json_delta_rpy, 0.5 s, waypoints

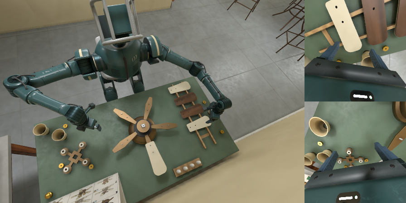R 381 -298 196, 0 0 -100, 56 83 0, 110. L 553 461 116, -1 0 -100, -84 54 1, 90. Base. Camera 681 -127 1024, -36 25 -90, 37 92 11

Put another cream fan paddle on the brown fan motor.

{"right": {"position": {"x": 0.1, "y": -0.1, "z": -0.1}}, "left": {"position": {"x": 19.6, "y": -45.1, "z": -44.5}, "rotation": {"roll": 0.1, "pitch": -0.1, "yaw": 32.0}}, "base": {"forward": 0.1, "left": -0.1, "turn_left": 0.0}}
